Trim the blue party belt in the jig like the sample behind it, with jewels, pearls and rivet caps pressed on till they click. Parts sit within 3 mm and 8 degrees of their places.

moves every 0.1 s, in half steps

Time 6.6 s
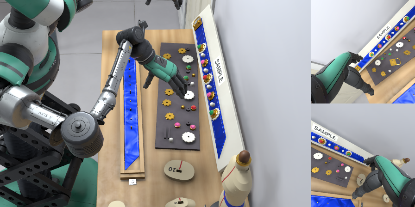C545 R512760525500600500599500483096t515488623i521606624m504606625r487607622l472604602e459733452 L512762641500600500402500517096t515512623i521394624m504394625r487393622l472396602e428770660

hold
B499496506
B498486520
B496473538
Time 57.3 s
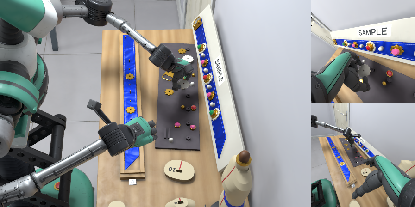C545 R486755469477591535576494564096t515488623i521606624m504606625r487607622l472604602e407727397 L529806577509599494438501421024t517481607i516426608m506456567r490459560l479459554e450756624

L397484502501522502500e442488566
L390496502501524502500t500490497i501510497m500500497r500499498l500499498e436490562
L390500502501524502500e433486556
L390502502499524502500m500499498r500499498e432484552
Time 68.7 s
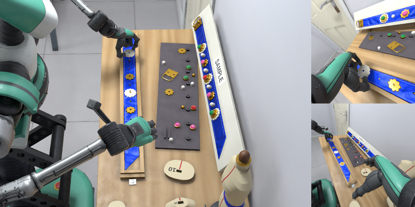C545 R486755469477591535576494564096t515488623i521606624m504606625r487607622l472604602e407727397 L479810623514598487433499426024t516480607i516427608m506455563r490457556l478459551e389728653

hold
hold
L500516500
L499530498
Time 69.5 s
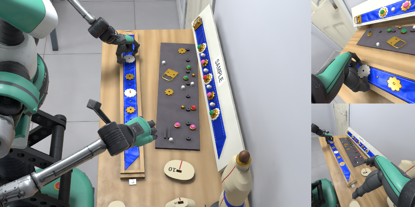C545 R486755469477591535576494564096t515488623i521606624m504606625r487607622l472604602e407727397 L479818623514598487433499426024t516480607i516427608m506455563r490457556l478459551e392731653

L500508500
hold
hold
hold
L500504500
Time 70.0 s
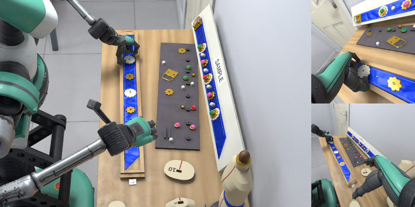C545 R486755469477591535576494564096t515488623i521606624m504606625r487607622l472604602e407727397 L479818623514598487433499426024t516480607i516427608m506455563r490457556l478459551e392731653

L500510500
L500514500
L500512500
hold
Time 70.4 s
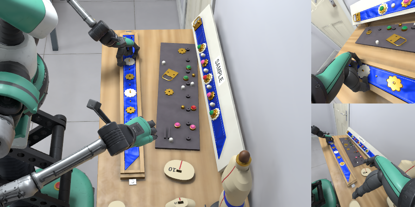C545 R486755469477591535576494564096t515488623i521606624m504606625r487607622l472604602e407727397 L479821623514598487433499426024t516480607i516427608m506455563r490457556l478459551e393732654

L500502500
hold
hold
Lt500492498i502508497m500500499
Lt500497499i501503499m500500499
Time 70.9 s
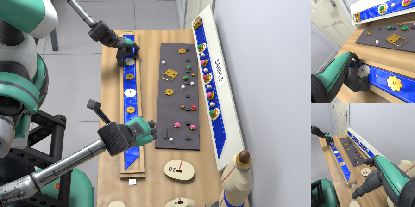C545 R486755469477591535576494564096t515488623i521606624m504606625r487607622l472604602e407727397 L479821623514598487433499426024t516480607i517427608m506455563r490457556l478459551e394732654

Lt500501500i500499500m500500501
Lt500502500m500500501
Lt498503500i499498500
Lt499503500i499497500
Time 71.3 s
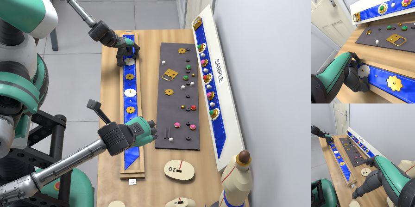C545 R486755469477591535576494564096t515488623i521606624m504606625r487607622l472604602e407727397 L479821623514598487433499426026t516481607i517426608m506455564r490457556l478459551e394732654

Lt499506503i499495502m500500501r500501501l500501501
Lm500501505r500500503l500501504
Lt499506502m500500506r500502506l500501503
L498502499t499506502i500497501m500500506r500501503l501502504
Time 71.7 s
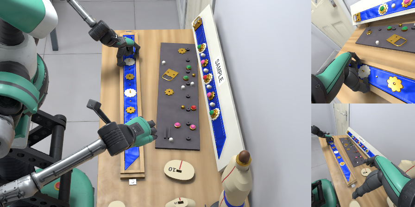C545 R486755469477591535576494564096t515488623i521606624m504606625r487607622l472604602e407727397 L479821623514598487433499426029t516483608i516422609m506456568r490458559l478460554e394732654

Lm500500505r500503504l501502503
Lt498506501m500501504r500501505l501501503
Lt498507500i499497500
Lr500500502l500500501
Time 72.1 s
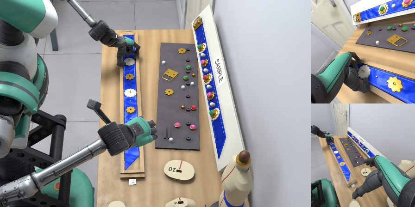C545 R486755469477591535576494564096t515488623i521606624m504606625r487607622l472604602e407727397 L479821623514598487433500426030t517484609i516421609m506457573r490460565l479462558e393732654

L497502497m500500501r500500501l500500501
L495490497t497507501
L497476497l500499501
L504456493501498502500t497505500i500500501
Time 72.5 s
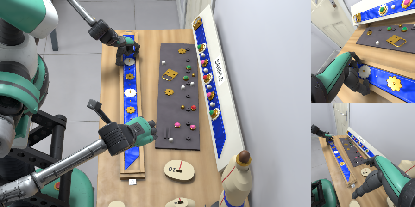C545 R486755469477591535576494564096t515488623i521606624m504606625r487607622l472604602e407727397 L479819623514598487433499426037t515490609i515419609m506457574r490460566l478461559e393731653

L516444483502496501500t500497499i500501500
L537450463503494503500t501495499i500502500
L557462443504490507500
L570480430505488509500t501498500e613568487
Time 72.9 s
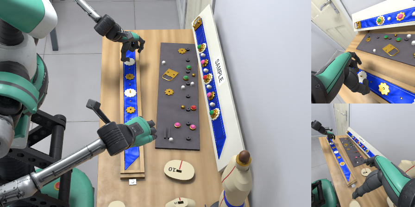C545 R486755469478591535576494564096t515488623i521606624m504606625r487607622l472604602e407727397 L486808615512599490437499423033t515486608i515420610m506457574r490460566l478461559e401736653

L575492427507488509500e623568474
L576498424507488509500e625562458
L574502425507486509500
L574500425506486507500
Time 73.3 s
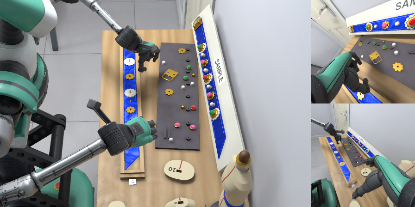C545 R486755469477591535576494564096t515488623i521606624m504606625r487607622l472604602e407727397 L502807600506600495444499417032t515486609i515421610m506457574r490460566l478461559e427750644

L573502426506488507500
L566508432504490507500
L556514441504492505500
L539522460503494503500
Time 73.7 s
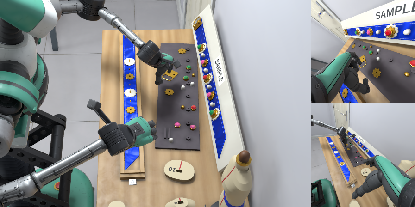C545 R486755469477591535576494564096t515488623i521606624m504606625r487607622l472604602e407727397 L516809586501600500451500413032t515486609i515421610m506457574r490460566l478461559e446757628

L521528479502496501500e525508470
L509520493
hold
hold
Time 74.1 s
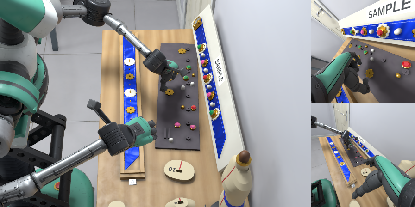C545 R486755469477591535576494564096t515488623i521606624m504606625r487607622l472604602e407727397 L519813583500600501453501412032t515486609i515421610m506457574r490460566l478461559e450758624

hold
L500522500t501497498i501502498
L500544500t500498500i500502500
L500546500t500495499i500505499m500500498r500500498l501500499
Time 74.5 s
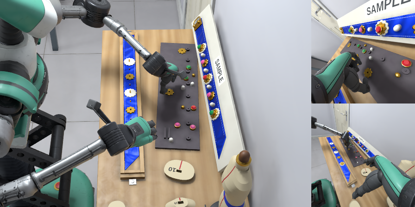C545 R486755469477591535576494564096t515488623i521606624m504606625r487607622l472604602e407727397 L519817583500600501453501412029t516484608i516422608m506457574r490460566l478461559e449760623

L500536500t500501500i500500499m500499500r499500500l501500500
L500526500t500497499i500503498m500500499r500500499l500500499
L498520501t500501499i500499499m500500501r500500501l500500501
hold
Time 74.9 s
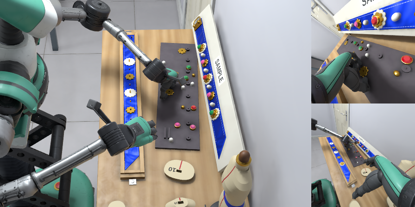C545 R486755469477591535576494564096t515488623i521606624m504606625r487607622l472604602e407727397 L519824583500600501453501412026t516482607i516425607m506456573r490460565l479461559e449762622

hold
Lt501501500
hold
Lt501498500i500502501
Lt501496500i500504501
hold
Lt500497500i500505500
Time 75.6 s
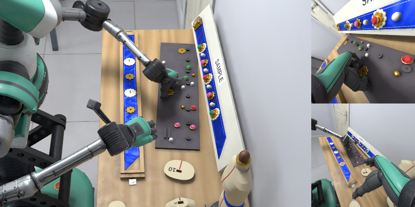C545 R486755469477591535576494564096t515488623i521606624m504606625r487607622l472604602e407727397 L519824583501600501453501412022t517479606i516426608m506456574r490460566l479461560e449762622

Lt500498500i500505500
Li500505500
Lt500504500i501505500
Li501505500
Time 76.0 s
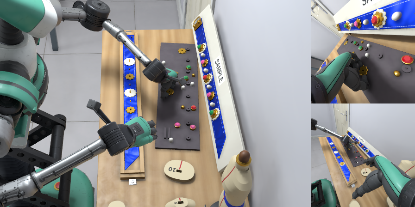C545 R486755469477591535576494564096t515488623i521606624m504606625r487607622l472604602e407727397 L519824583500600501453501412019t517478606i517431607m506456574r490460566l479461560e449762622

Li501505500
Li500504500
Li500504500
L499502498i500500501
Lt500496499i500502499m500500499r500500499l500500499
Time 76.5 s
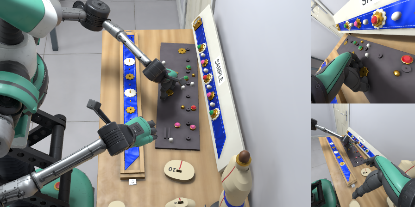C545 R486755469477591535576494564096t515488623i521606624m504606625r487607622l472604602e407727397 L519824583500600501453501412020t516481606i518435607m506456574r490460566l479461560e449762622

Lt501492499i501505498m500500497r500500497l500500497
L499500498t501490498i502508497l501500497
L500494500t500493498m500500497r500500497
L501486502t501492497i502511495m500500497r500500497l501499498
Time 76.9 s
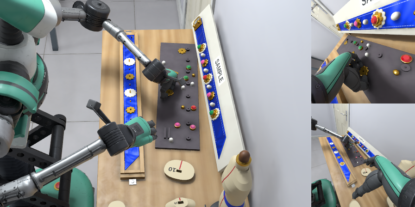C545 R486755469477591535576494564096t515488623i521606624m504606625r487607622l472604602e407727397 L519823583500600501453501412017t517477607i518434608m506456571r490460563l479461557e449762622

L501472502t500492497m500500497l500500498
L498460501m500500497r500500497l500500498
L489442499500510500500i501511495m500500497r500500497l500500498e495472520
L478430496500520500500e487464535
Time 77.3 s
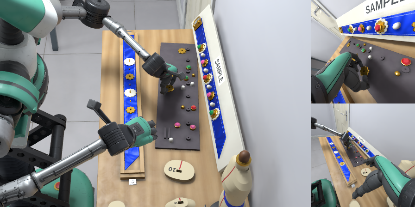C545 R486755469477591535576494564096t515488623i521606624m504606625r487607622l472604602e407727397 L518815583500600501450501413016t517477608i518434608m506456567r490460560l479460554e448759625

L459434495500528500500m500500497r500499497l500499498
L442452493500534500500
L433470492500536500500
L429486491499536502500m500499498r499499499l500499499
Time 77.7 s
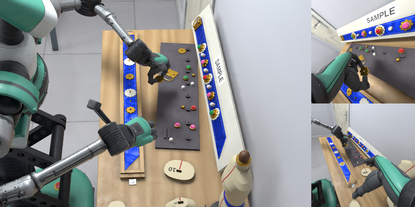C545 R486755469477591535576494564096t515488623i521606624m504606625r487607622l472604602e407727397 L507804581501600501431501427016t517477608i517434608m506456564r490459557l479459552e441754635

L427496491499534502500
L426500490500534500500
L424502490500532500500r500498499e448480536
L429504491500530500500
